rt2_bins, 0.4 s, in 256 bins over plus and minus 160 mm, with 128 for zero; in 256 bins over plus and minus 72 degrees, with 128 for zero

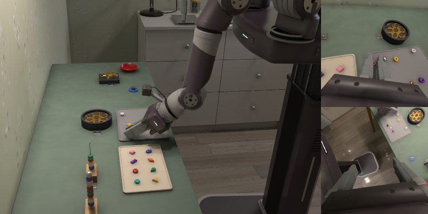R 280 -46 290, 6 43 -90, 98 -21 -4, 94. L 510 246 25, 76 -20 -62, -26 -97 0, 13. Base. Camera 503 1166 582, -8 -89 -46, -100 7 3

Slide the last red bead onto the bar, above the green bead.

0 128 128 128 128 128 128 0 132 138 158 128 128 133 254 128 128 128
